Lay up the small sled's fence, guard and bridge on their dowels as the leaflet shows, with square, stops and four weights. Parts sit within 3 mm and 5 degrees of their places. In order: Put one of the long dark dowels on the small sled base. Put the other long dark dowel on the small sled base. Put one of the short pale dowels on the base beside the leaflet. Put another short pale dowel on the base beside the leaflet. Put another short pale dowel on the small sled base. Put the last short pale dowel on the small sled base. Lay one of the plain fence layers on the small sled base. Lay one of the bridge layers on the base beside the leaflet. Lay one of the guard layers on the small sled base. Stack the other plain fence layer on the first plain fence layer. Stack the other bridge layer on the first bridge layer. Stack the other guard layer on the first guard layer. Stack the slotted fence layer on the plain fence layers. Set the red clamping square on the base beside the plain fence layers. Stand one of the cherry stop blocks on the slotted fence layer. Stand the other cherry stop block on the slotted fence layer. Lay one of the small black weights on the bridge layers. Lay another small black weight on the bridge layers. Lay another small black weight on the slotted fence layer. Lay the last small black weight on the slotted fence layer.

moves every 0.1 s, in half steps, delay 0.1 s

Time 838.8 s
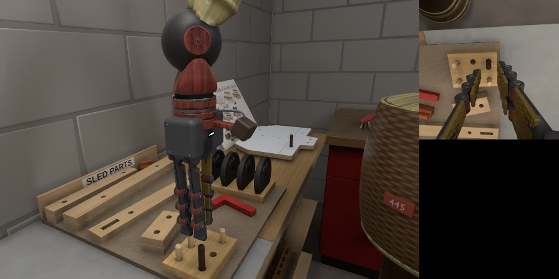C517 R496560347500600500451500413029e557407363

hold
R500498502
hold
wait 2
R502516504
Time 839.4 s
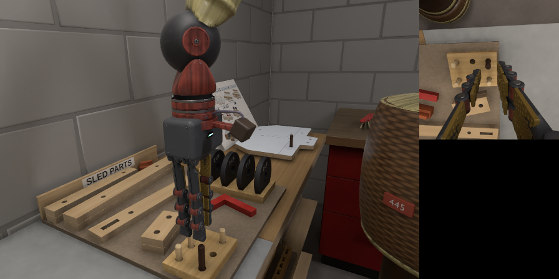C517 R495561347500600500451500413029e557408363

R502538504
R504550504
R500544504502500500500
R502536504
